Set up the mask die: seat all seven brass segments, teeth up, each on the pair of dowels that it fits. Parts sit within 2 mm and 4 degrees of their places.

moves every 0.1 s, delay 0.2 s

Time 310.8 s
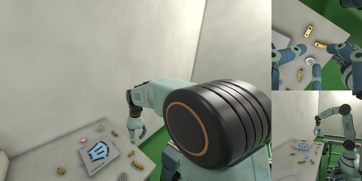C520 R499609360500600500568500427041t500471646i525514647m475514647e526521281 E458520

R500527500
R500531500
R500534500
R500530500
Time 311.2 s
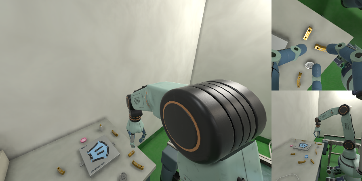C520 R499617360500600500568500427041t500471646i525514647m475514647e525522284 E458520

R500522500
R500514499
R500505500
hold
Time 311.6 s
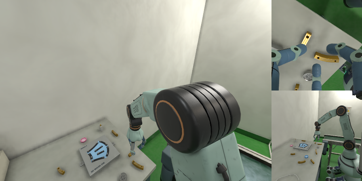C520 R499630360500600500568500427041t500471646i525514647m475514647e523524289 E458520

hold
E503503
E519521
E545552
E572583
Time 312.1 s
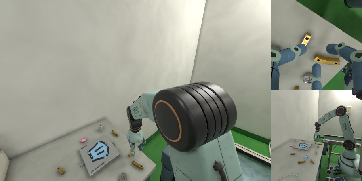C520 R499631360500600500568500426041t500471646i525514647m475514647e523524289 E458520

E588601
E586598
E566575
hold
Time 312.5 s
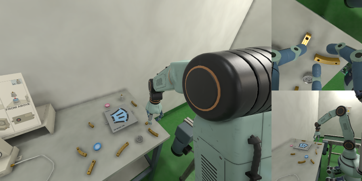C537 R533624357500600500547500412041t500471646i525514647m475514647e538517283 E473537

hold
hold
hold
hold
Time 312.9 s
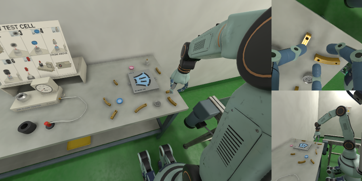C551 R561619349500600500525500403041t500471646i525514647m475514647e549512276 E486552

hold
hold
R498502505500499500500
R496504510
R495509512500499500500
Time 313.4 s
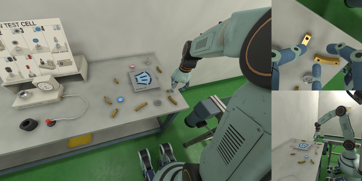C552 R562619349500600500525500403041t500471646i525514647m475514647e550512275 E486552

R495514511
R497519507500499500500
R499520503i499500500m501500500
R500516501t500505499i493496498m507496498
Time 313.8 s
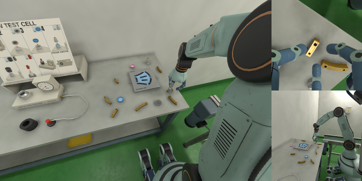C552 R560624354500600500527500404041t500471646i525514647m475514647e550514281 E486552

R500511500t500503500i498499500m502499500
R500506500t500507498i491495497m509495497
Rt500499501i501501501m499501501
Rt500499501
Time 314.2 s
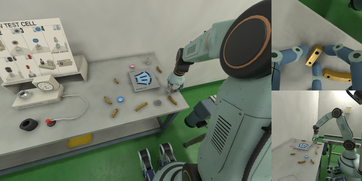C552 R560630354500600500527500404034t500474646i521512646m479512646e550517285 E486552

R500500499
Rt500504500i497498500m503498500
Rt500505500
Rt500505500
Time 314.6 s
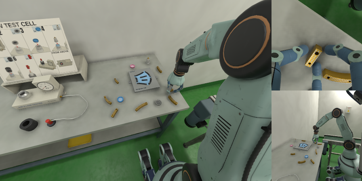C552 R560631354500600500527500404034t500474647i521513647m479513647e550517285 E486552

Rt500505500i496498500m504498500
Rt500505500
Rt500505500i497498500m503498500
Rt500503500i496498500m504498500
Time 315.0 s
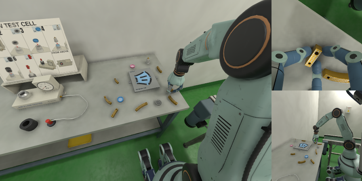C552 R560631354500600500527500404022t500481647i517510646m483510646e550517285 E486552

Rt500499500i496497500m499500500
Ri496497500m499500500
Rt500503499i499499499m501498499
Rt500509496i494496496m509495496
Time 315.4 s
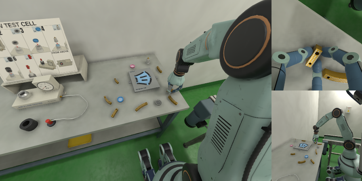C552 R560631354500600500527500404018t500482647i513509647m485509647e550517285 E486552

Rt500514494i489492493m515491493
R500499500500499500500t500516492i485489490m516489490
R500491501500496500500i488489492m510490493
R499483501500491500500t500516492i492490494m506490495
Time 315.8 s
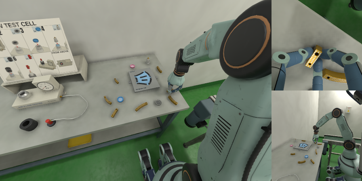C552 R560631354500600500527500404009t500484646i508508644m492508644e550517285 E486552

R495477502500480500500t500515493i493490494m505490495
R491475505500469500500i494489494
R486476509500462500500i490491493m510491493
R482480511500460501500
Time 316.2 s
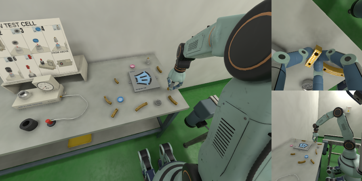C552 R558621356500600500554500416008t500484647i507507644m493507644e549515281 E486552

R480485512500459501500
R479490512500459500500
R478493512500458500500
R477496513500458501500
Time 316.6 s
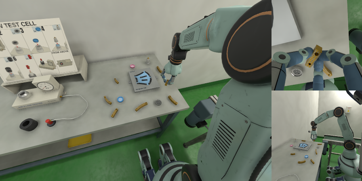C552 R549614361500600500593500463008t500484647i506508644m494508643e547515282 E486552

R478498513500458501500
R478499512500458500500
R478500512500458500500
R478500513500459501500
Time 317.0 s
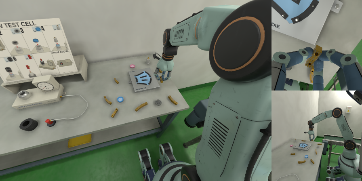C552 R540613366500600500598500519008t500484647i506508644m494508643e546517285 E486552

R478500513500459501500
R477500513500458501500
R475500514500458500500
R475501514500459500500
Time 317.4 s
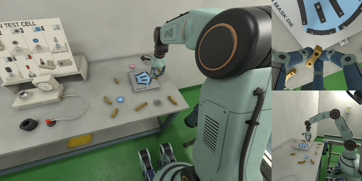C552 R530613371500600500568500574008t500484647i506508644m494508643e543520290 E486552

R476504514500461501500
R478508513500464501500
R484512508500474500500
R491514504500483500500
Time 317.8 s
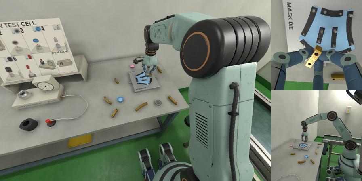C552 R520614377500600500514500599008t500484647i506508644m494508643e539525296 E486552

R497509502
hold
R500500500
R500500500500500500500
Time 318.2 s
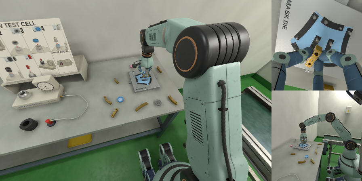C552 R516619379500600500492500600008t500484647i506508644m494508643e536529299 E486552

R499500500
R497503499497499498500
R496506498495499496500
R496507498496500497500
R497507498498500498500i490490493m508490493
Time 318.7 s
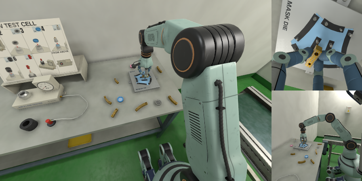C552 R516620379502600497491503600008t500484647i506508644m494508643e536530301 E486552

R499505499
R500504500
R501504500
R500505500
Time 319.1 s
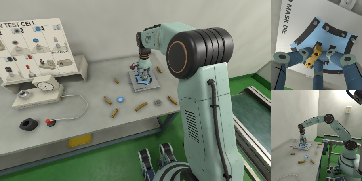C552 R515623378505600494491506599007t500484647i506507644m494507643e534532303 E486552

R500506500
R500506500
R500505500
R500505500
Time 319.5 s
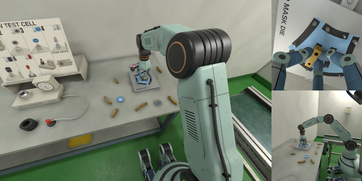C552 R515625378505600494491506599007t500484647i506507644m494507643e534533303 E486552

hold
hold
hold
Rt500511495i493493495m507493495
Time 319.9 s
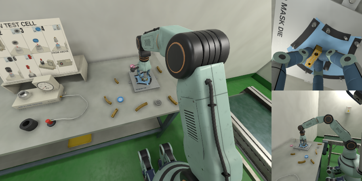C552 R515626378505600494491506599007t500484647i506507644m494507643e534533304 E486552

Rt500504498i497498498m502498498
Rt500499500i501500500m499501500
Rt500497500i503501500m497501500
Rt500495500i504502500m496502500
Rt500493500i511504502m490503502
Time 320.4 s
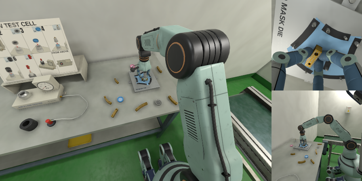C552 R515626378505600494491506599011t500483647i507508644m493509644e534533304 E486552

Rt500495500i511503502m489503503
Rt500498500
Ri505501501
Ri504500502
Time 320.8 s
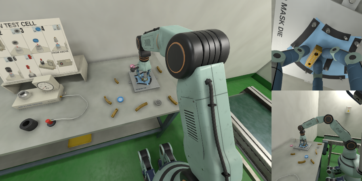C552 R515626378505600494491506599025t500476647i515511645m485511645e534533304 E486552

R500500499i504500502
hold
Ri504500501m499500500
R500500500
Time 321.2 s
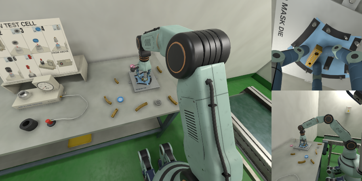C552 R515626378505600494491506599030t500476647i519512646m481512646e534533304 E486552

R500498500t500495500i509503501m494502500
R500489500i510504501
R498479498501502501500i505503500m496502500
R488470490507507503500i500501499
R476466482513512505500i497500499
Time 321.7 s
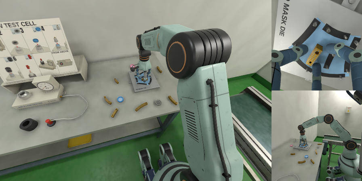C552 R515624378505600494491506599040t500473647i526514647m476513646e534532303 E486552

R466474474519516509500
R459488469522518514500
R455497466519519517500
R452499464513520518500
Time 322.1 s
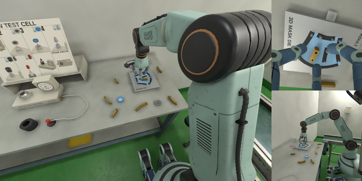C552 R505612372497599513508487599042t500471647i526515646m475514646e536520287 E486552

R450500464502520515500
R448500465491520511500
R449501468482520502500
R449504469476520495500
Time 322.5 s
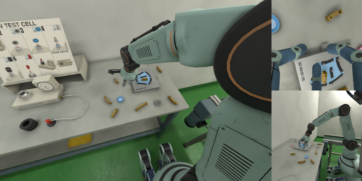C552 R483610357482592534542475588042t500471647i525515646m475514646e537512272 E486552

R454515472477518491500
R461525476481517490500
R476528485489512493500
R488525492495507496500
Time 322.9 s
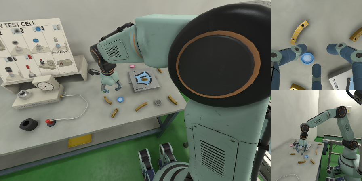C552 R462613343493599510566498575042t500471647i525515646m475514646e524519280 E486552

R496514497
hold
hold
hold
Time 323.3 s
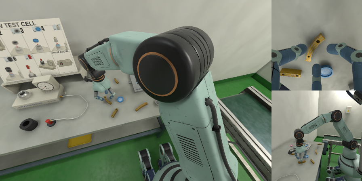C552 R455623338501600500575500566042t500471647i525515646m475514646e515526286 E486552

R501504499500499501500
R502508497500498501500
R501512498500498500500
R500514499t500501500
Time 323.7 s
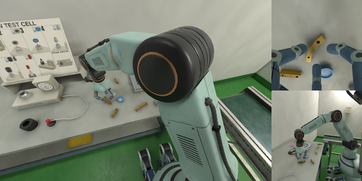C552 R455624338500600500574500567042t500471647i525515646m475514646e515526286 E486552

R500513500t500505498i495497498m505497498
R501509500t500503500i497498500m502499500
R500505500t500505498i494497498m506497498
Rt500499501i500500501m500500501
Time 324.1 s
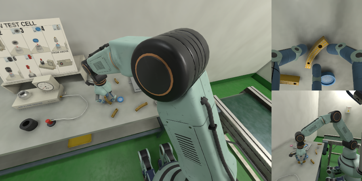C552 R456630337500600500573500568039t500473646i524514646m476514646e514527287 E486552

hold
Rt500498501
Rt500505500i497498501m503498501
hold
Rt500505500i496497500m504498500
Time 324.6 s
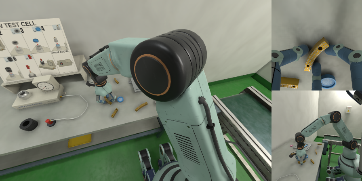C552 R456631337500600500573500568035t500474647i522513646m478513646e513527287 E486552

Rt500505500i495497500m505497500
Rt500499500i495497500m505497500
Rt500499500i495497500m505497500
Ri495497500m505497500
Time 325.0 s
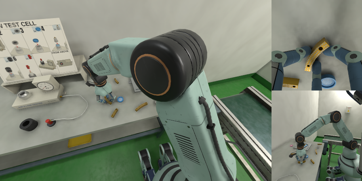C552 R456631337500600500573500568025t500480647i518510647m482510647e513527287 E486552

Ri495497500m505497500
Ri495497500m505497500
Ri495497499m506497499
Ri494497499m506496499
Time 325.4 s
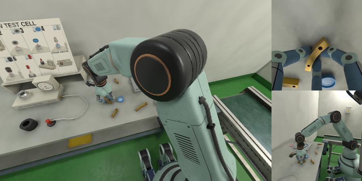C552 R456631337500600500573500568017t500479647i512507647m488507647e513527287 E486552

Ri495497499m506496499
Ri495497500
Rt500507498i494496496m506496496
Rt500512495i488492491m513492491
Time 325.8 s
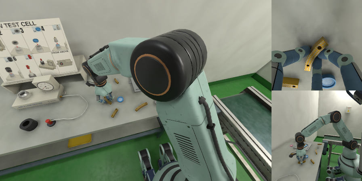C552 R456631337500600500573500568010t500478647i507505647m493505648e513527287 E486552

Rt500516493i483490487m517490487
R500498500
R501490500500498500500t500516493m517490488
R503480502500494500500
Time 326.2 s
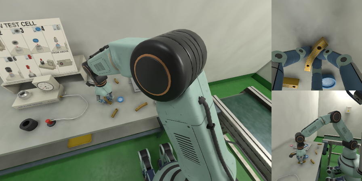C552 R456631337500600500573500568007t500480647i506504646m495504646e513527287 E486552

R511470507500484500500t500515493
R522464513500475501500
R535470519500467501500
R545480524500462500500
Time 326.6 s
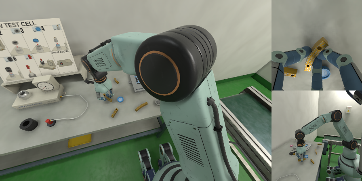C552 R459621339500600500560500580006t500480647i506504646m495504646e519523284 E486552

R548490527500460499500
R546496526500460500500
R545500526500460500500
R545500526500460499500
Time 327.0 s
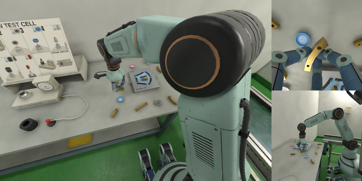C552 R478613350499600500507500600006t500480647i506504646m495504646e528520284 E486552

R547500526500459499500
R547500526500459500500
R548499527500459500500
R548500528500460500500
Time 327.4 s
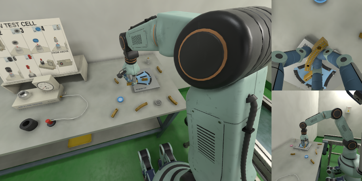C552 R496613359499600500456500590006t500480647i506504646m495504646e533520287 E486552

R546506526501464500500
R541511523501470500500
R526515515501479499500
R513517507500488499500
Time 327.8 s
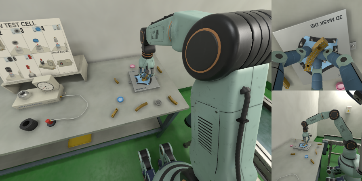C552 R518614371499600500413499550006t500480647i506504646m495504646e538522292 E486552

R504511502500494499500
R501504500
hold
hold
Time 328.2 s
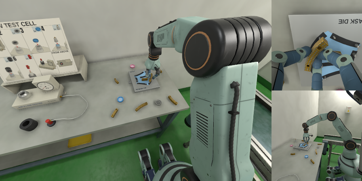C552 R525621376499600500404500529006t500480647i506504646m495504646e540525296 E486552

hold
hold
R499500499501502499500
R498501499502503498500
R498503499501503498500
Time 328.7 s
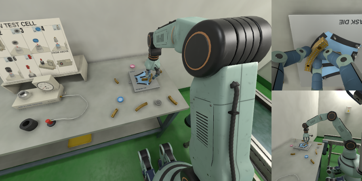C552 R525621375500600500404500529006t500480647i506504646m495504646e540525296 E486552

R499504499
R500505500
R500504500
R500504500
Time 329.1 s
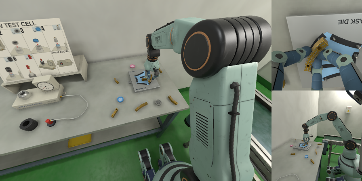C552 R525622375502600501406502533006t500480647i506504646m495504646e539525296 E486552

R500504500
R500505500
R500505500
R500505499
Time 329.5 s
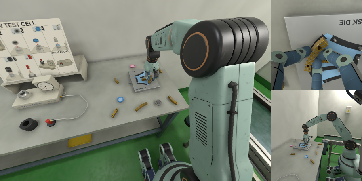C552 R525624375502600501406502533006t500480647i506504646m495504646e539526297 E486552

R500505499
R500503500
hold
hold
